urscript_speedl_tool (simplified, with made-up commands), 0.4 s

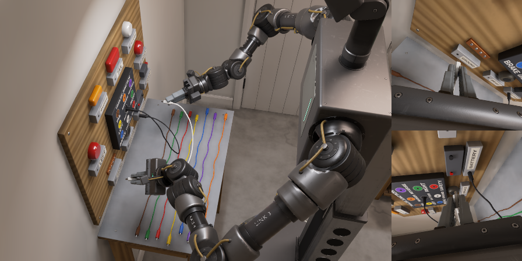R -87 1146 1074, -88 15 -44, 6 97 22, 11. L -186 1152 727, -76 58 29, 0 -44 90, 11. Base. Camera 2198, 1 78 63, 100 -1 0

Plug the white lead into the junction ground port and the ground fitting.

right: speedl(in_tool([-0.115, -0.119, 0.097, 0.46, -0.07, 0.51]), a=5)
right: rq_move(242)
left: speedl(in_tool([-0.024, 0.000, 0.002, -0.30, -0.14, 0.09]), a=5)
left: rq_move(243)
set_base([0.000, 0.000, 0.000])
